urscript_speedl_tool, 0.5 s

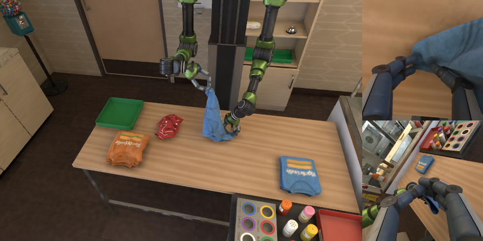R 94 774 949, 70 49 -52, -72 51 -48, 0, tips 0 -2 140, 12 1 143, -12 7 145. L 241 1168 974, 2 100 0, -98 3 21, 24, tips 0 21 146, 12 -20 147, -12 -20 146. Base. Camera 1190, -4 73 68, 100 6 0

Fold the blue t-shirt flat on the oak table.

speedl(in_tool([0.000, 0.000, -0.001, 0.00, 0.00, 0.00]), a=5) # right
rq_move(255) # right
set_thumb([0.000, 0.000, 0.000]) # right
set_index([0.000, 0.000, 0.000]) # right
set_middle([0.000, 0.000, 0.000]) # right
speedl(in_tool([0.000, 0.000, 0.002, 0.01, 0.00, 0.00]), a=5) # left
rq_move(208) # left
set_thumb([0.000, -0.002, 0.001]) # left
set_index([0.000, 0.004, 0.000]) # left
set_middle([0.000, 0.000, 0.000]) # left
set_base([0.000, 0.000, 0.000])
